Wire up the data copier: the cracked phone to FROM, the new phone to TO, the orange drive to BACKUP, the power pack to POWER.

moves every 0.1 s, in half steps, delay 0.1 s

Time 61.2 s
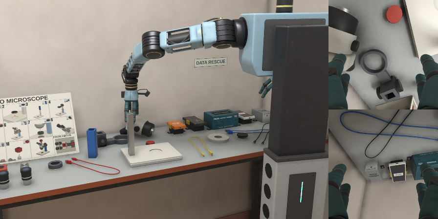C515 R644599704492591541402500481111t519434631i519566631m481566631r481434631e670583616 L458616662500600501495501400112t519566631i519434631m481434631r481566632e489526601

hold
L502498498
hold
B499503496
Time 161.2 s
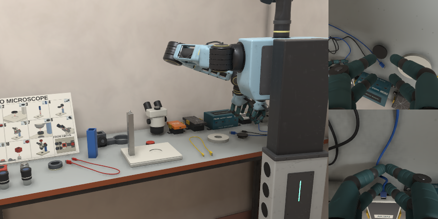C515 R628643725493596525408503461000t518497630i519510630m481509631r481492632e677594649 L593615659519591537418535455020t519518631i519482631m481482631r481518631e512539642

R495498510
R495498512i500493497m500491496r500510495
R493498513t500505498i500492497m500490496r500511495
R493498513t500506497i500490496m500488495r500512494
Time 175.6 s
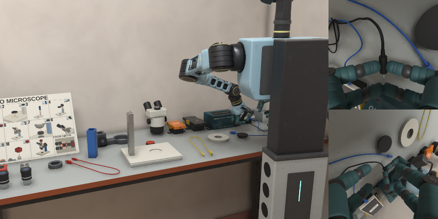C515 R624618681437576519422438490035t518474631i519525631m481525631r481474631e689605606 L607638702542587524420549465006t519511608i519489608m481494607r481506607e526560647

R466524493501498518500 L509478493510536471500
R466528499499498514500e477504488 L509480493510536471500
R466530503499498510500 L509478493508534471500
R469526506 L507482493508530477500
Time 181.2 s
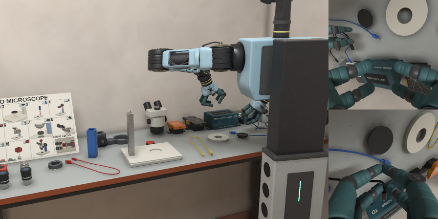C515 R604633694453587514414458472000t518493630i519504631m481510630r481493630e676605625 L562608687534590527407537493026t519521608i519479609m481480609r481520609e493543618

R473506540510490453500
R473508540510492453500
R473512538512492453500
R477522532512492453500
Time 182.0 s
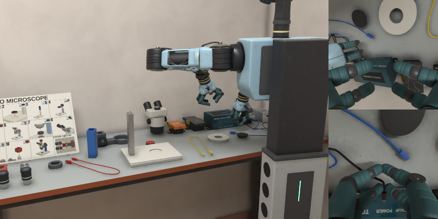C515 R598641705491597521407499462000t518493630i519504631m481510630r481494630e661597644 L561608687533591527407536493026t519521608i519479609m481480609r481520609e492543617

hold
hold
hold
hold
hold
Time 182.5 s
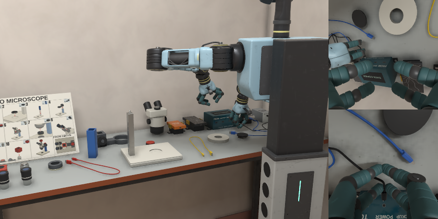C515 R598642705491597521408500462000t518493630i519504631m481510630r481494630e661597644 L561608687533591527407536493026t519521608i519479609m481480609r481520609e492543617

hold
L504498498
R504498498
hold
L504498498
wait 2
R498500506
R495500514498498500500
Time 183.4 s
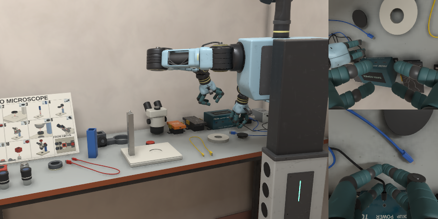C515 R598642705491597521408500462000t518493630i519504631m481510630r481494630e661597644 L561608687533591527407536493026t519521608i519479609m481480609r481520609e492543617

R492500519
R494500520498498498500
R495498514
hold
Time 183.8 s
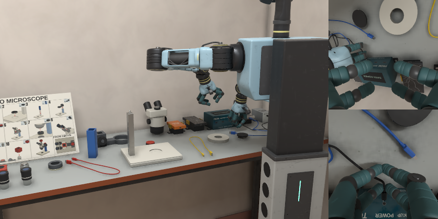C515 R597643708492598519408500461000t518493630i519504631m481510630r481494630e659595646 L561608687533591527407536493026t519521608i519479609m481480609r481520609e493543617

hold
hold
R502498502502498502500
R502498504
R502500506502498502500
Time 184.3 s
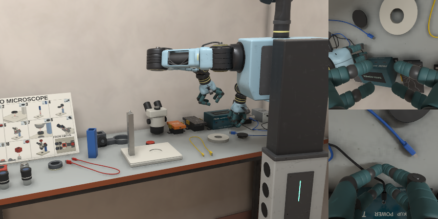C515 R597642709491598520408500460000t518493630i519504631m481510630r481494630e659595647 L561608687533591527407536493026t519521608i519479609m481480609r481520609e492543617

R499500508502498502500
R499502508
R497502508
R497500510
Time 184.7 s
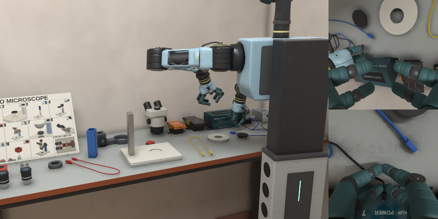C515 R596643711491597520409500460000t518493630i519504631m481510630r481494630e658594647 L561608687533591527407536493026t519521608i519479609m481480609r481520609e492543617

R495498512
R495496516
R494498520
R492498521
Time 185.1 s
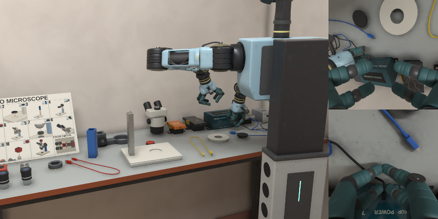C515 R596643712491597520409500460000t518493630i519504631m481510630r481494630e657593649 L561608687533591527407536493026t519521608i519479609m481480609r481520609e493543617

R492498523
R492498521m500487494
hold
R495498514
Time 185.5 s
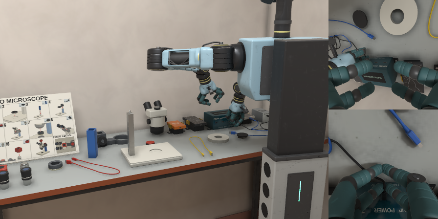C515 R595643713491598520409500459000t518493630i519504631m481510630r481494630e655592650 L561608687533591527407536493026t519521608i519479609m481480609r481520609e493543617

hold
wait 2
R497498508
R500498502
R502498498
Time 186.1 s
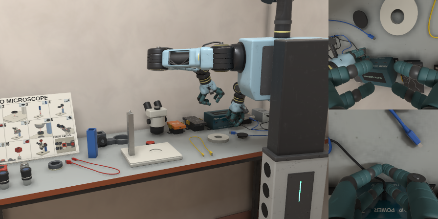C515 R595643713491597520409500460000t518493630i519504631m481510630r481494630e656592650 L561608687533591527407536493026t519521608i519479609m481480609r481520609e493543617

R502498496
R502498496
hold
hold
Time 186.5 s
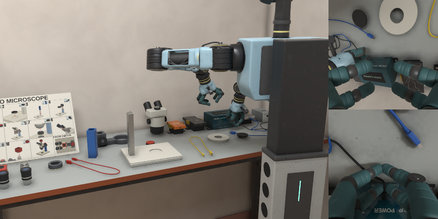C515 R595643713490597521409500460000t518493630i519504631m481510630r481494630e657593649 L561608687533591527407536493026t519521608i519479609m481480609r481520609e492543617

hold
Rt500508497i500488494m500489495r500511495
Rt500505498i500492496m500494497r500507497
Rt500504499i500493497m500495498r500505498
hold
hold
R502498496
R502498494
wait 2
Rt500505498i500491496m500493498r500507497
Rt500506497i500490495m500492497r500509496
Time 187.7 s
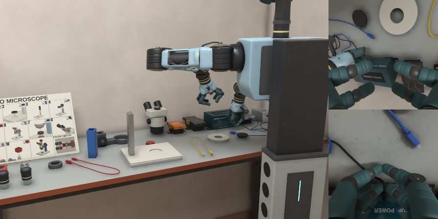C515 R595643713490597521408500460000t518493630i519504631m481509630r481493630e657593649 L561608687533591527407536493026t519521608i519479609m481480609r481520609e492543617

Rt500507496i500488494m500490496r500510495
Rt500508496i500487493m500489495r500512494
Rt500509496i500485492m500488494r500513493
Rm500487494r500514493
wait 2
Rt500507496i500487493m500489495r500512494
Rt500500499i500497497m500496498r500503498
Rt500493500i500509500m500505500r500493500
R504498496t500491501i500513501m500507501r500490501
Rm500508501r500490501
Rm500505501r500494501
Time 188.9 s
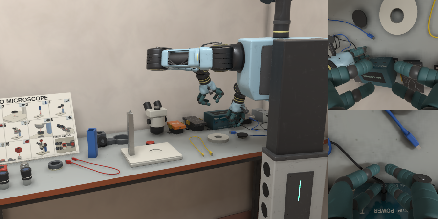C515 R596643712490597521409500460013t518485631i519514631m481515631r481485631e657593649 L561608687533591527407536493026t519521608i519479609m481480609r481520609e492543617

Ri500503500m500502500r500498500
hold
R502484494502500500500
R505456488504502502500
R510432479510502503500
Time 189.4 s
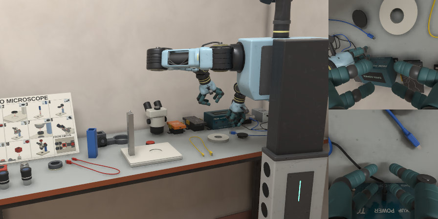C515 R596642712490597521409500460017t518484631i519517631m481517631r481483631e658593648 L561608687533591527407536493026t519521608i519479609m481480609r481520609e493543617

R517420467516504505500
R517434467518504505500
R512458475
hold
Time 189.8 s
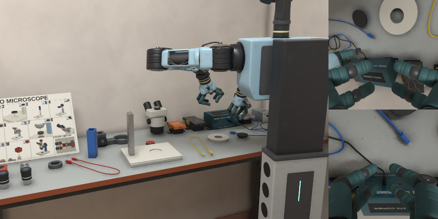C515 R598630707488595530408500462017t518484631i519517631m481517631r481483631e663596645 L561608687533591527407536493026t519521608i519479609m481480609r481520609e492543617

hold
hold
hold
Lt500500501m500499501r500501501
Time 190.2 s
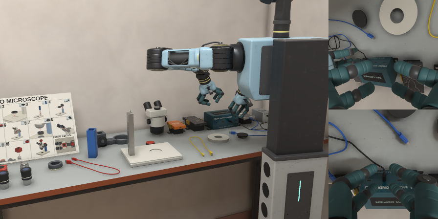C515 R598629707488595530408501462017t518484631i519517631m481517631r481483631e663596645 L561608687533591527407536493026t519521608i519479609m481480609r481520609e493543617

Lt500505508i500495507m500494508r500506508
Lt500518518i500481518m500481518r500520518
Lt500532521i500465521m500465521r500535521
Lt500536514i500465515m500465515r500535515
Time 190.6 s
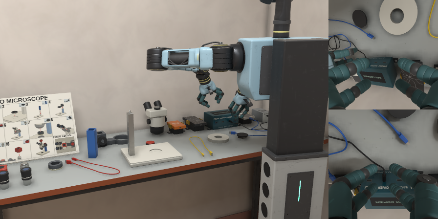C515 R598629707488595530408501462017t518484631i519517631m481517631r481483631e663596645 L561608687533591527407536493061t518539627i519462626m481463625r481538625e492543617

Li500472505m500471505r500528505
Lt500514499m500484500r500516500
Lt500505499
hold
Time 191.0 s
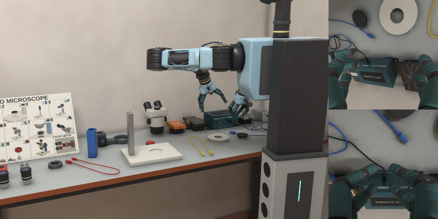C515 R598629707488595530408501462017t518484631i519517631m481517631r481483631e663596645 L561608687533591527407536493112t518566631i519434631m481434631r481566631e492543617

R504498498500500502500 L504500498500498500500t500495500i500507500m500507500r500493500
R516496497498500504500e507504493 L510506501500490504500t500488500i500513500m500513500r500487500
R530490498498498506500 L518514505498482506500t500488500i500513500m500513500r500487500
R548486498495496508500 L527522508495470510500t500489500i500512500m500512500r500488500
R560482497493496509500 L535530513493462511500t500489500i500512500m500512500r500488500e532500557
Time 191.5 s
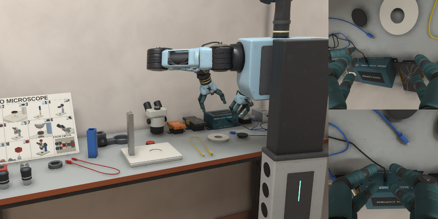C515 R600628707486595529408498461017t518484631i519517631m481517631r481483631e666597644 L562609688530591528407534487091t518554631i519447631m481446631r481554631e494543620

R568480498491496511500 L539534513491458511500t500488500i500512500m500512500r500488500e543508566
R571480496491496511500 L541536515489456511500t500489500i500512500m500512500r500488500e545508566
R572478498491496511500 L539536513489456511500t500489500i500512500m500512500r500488500
R571480496491496511500 L539536513487454511500t500499500i500502500m500502500r500498500
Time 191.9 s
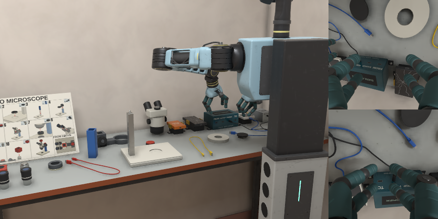C515 R611625707479595524409491459017t518484631i519517631m481517631r481483631e674599642 L568615690517594528411527464064t518540631i519460631m481460631r481540631e501544631

R573480496491496511500 L537536513487454511500t500495499i500508499m500508499r500492499
R571480496491496511500 L539536515487454509500t500495500i500505500m500505500r500495500
R571480496491494511500 L539536515487456509500t500495500
R571480496491494509500 L537536515487456507500t500498500i500503500m500503500r500497500
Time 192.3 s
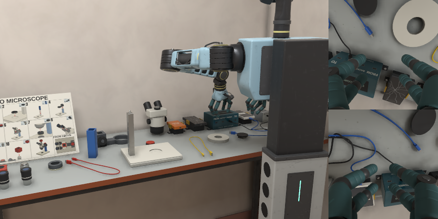C515 R622622706472594519411482458017t518484631i519517631m481517631r481483631e682599640 L574622693505597523422518441050t518534631i519467631m481467631r481533631e511548640

R570480498491494509500 L537536513486456505500t500495499i500509499m500509499r500491499
R570478498489496509500e531494492 L535536515486454505500t500499500i500500501m500501500r500499500
R569478496489496511500e531494492 L535536513486454503500i500498500m500499500
R569478496489496511500e541488495 L531538513486454503500
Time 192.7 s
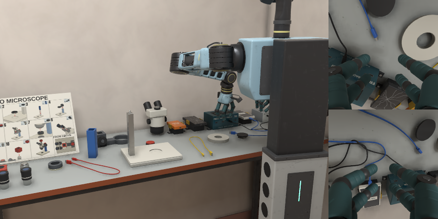C515 R635618706465593512414474456017t518484631i519517631m481517631r481483631e688598638 L580629696496599514442509419044t519531631i519470631m481471631r481529631e522552647

R569480496491494511500e556480501 L527542510486456501500
R569480496491494509500e564474503 L521544508486458501500
R556482497493496509500e558474503 L516544505490466499500
R542486497493498507500e544476504 L510540503492476499500r500501500
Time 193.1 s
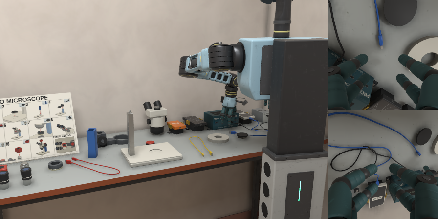C515 R646615705460591507417466455017t518484631i519517631m481517631r481483631e698595638 L584636697493600504463501407047t518531631i519468631m481469631r481531631e531557650

R524490498496498504500 L504526502
L500514500
R502498498
hold
